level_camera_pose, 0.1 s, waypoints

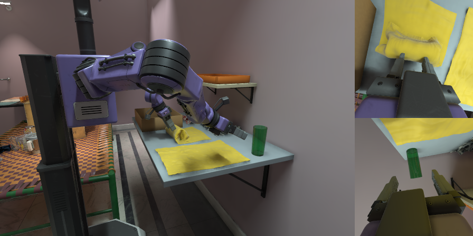R 239 264 751, 80 50 33, -37 -1 93, 92. L -38 328 1024, 44 88 18, 42 -3 -91, 49. Base. Camera 1191, 0 26 97, 100 1 0
R560566438580550533463499593092 L490582506544588518542497409049 B500500500

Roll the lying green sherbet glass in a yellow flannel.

R560566438580550532463499593092 L487583505544588517541497409049
